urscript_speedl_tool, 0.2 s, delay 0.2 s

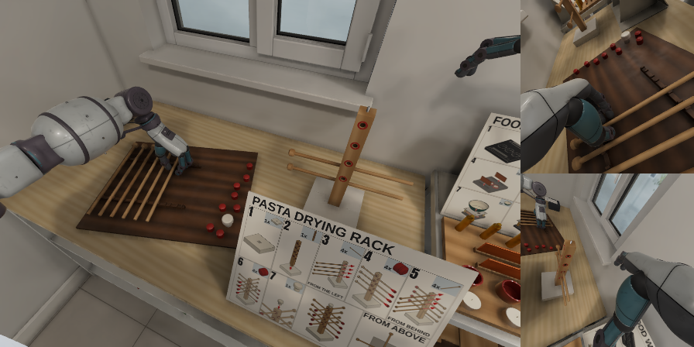R 452 259 403, 0 100 1, -38 -1 92, 119, tips 21 -44 130, 30 160 131, 5 160 132. L -307 652 621, -20 98 3, -97 -20 13, 17, tips 21 -39 153, 34 -77 155, 9 -77 155. Base. Head 17 48. Camera 684, 0 74 67, 100 0 0

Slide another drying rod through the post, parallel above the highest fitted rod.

speedl(in_tool([0.000, 0.000, 0.000, 0.00, 0.00, 0.00]), a=5) # right
rq_move(0) # right
set_thumb([0.000, 0.000, 0.000]) # right
set_index([0.000, 0.000, 0.000]) # right
set_middle([0.000, 0.000, 0.000]) # right
speedl(in_tool([0.000, 0.000, 0.000, 0.00, 0.00, 0.00]), a=5) # left
rq_move(241) # left
set_thumb([0.000, -0.010, 0.000]) # left
set_index([0.000, 0.008, 0.000]) # left
set_middle([0.000, 0.008, 0.000]) # left
set_base([0.000, 0.000, 0.00])
set_head([0.00, 0.00])
